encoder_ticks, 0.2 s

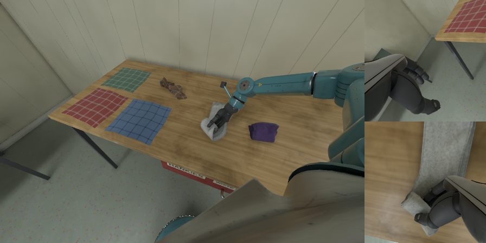R joints 93 75 -113 93 -53 58 -98, 417 -321 841, -9 94 -32, 4 -31 -95, 11, tips 15 32 124, 21 58 125, 4 58 125. L joints 96 75 -89 116 56 -70 65, 515 380 952, 0 0 -100, -95 -30 1, 50, tips 15 -14 124, 21 -79 125, 4 -79 125. Torso joints 265. Base. Head -28 50. Camera 153 -36 1315, 57 -30 -77, -47 -88 0
3103,2904,761,3107,1440,2713,936,11,15,32,124,21,58,125,4,58,125,3143,2902,1031,3368,2680,1249,2786,50,15,-14,124,21,-79,125,4,-79,125,265,0,0,2048,1729,2618

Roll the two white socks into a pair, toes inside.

3119,2904,756,3123,1398,2718,974,12,15,33,124,21,60,125,4,61,126,3143,2902,1031,3368,2680,1249,2786,50,15,-14,124,21,-79,125,4,-79,125,265,0,0,2048,1728,2617
